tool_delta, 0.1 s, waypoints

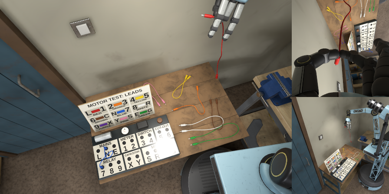R 249 547 599, -28 96 -6, -4 -7 -100, 0, tips 0 -15 158, 30 94 176, 0 6 161, -30 95 176. Camera 1172, -6 91 42, 100 6 0

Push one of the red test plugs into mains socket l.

R500500500500500501501t500504498i500500500m500493496r500500500
